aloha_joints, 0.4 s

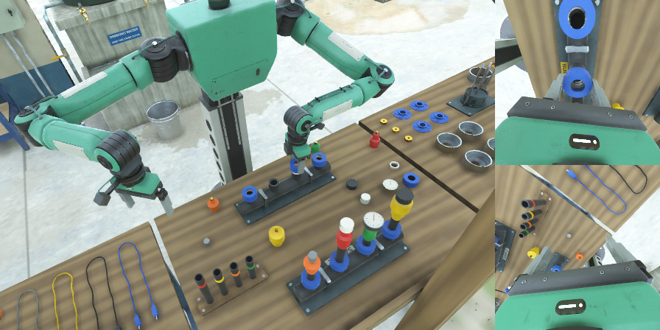R joints 72 79 -64 111 -90 99 -103, 489 -465 321, 0 0 -100, -71 -70 0, 110. L joints 60 28 -83 117 63 -95 166, 431 48 125, 0 -1 -100, 98 -18 0, 52. Torso joints 772. Base. Camera 1093 -414 983, -64 26 -72, 48 87 -11
[1.039, 0.483, -1.443, 2.037, 1.095, -1.652, 2.891, 0.47, 1.260, 1.376, -1.115, 1.945, -1.574, 1.727, -1.793, 1.00, 0.772, 0.000, 0.000, 0.000]

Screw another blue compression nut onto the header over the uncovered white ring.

[1.010, 0.483, -1.463, 2.013, 1.055, -1.622, 2.876, 0.43, 1.260, 1.375, -1.115, 1.945, -1.574, 1.727, -1.793, 1.00, 0.772, 0.000, 0.000, 0.000]
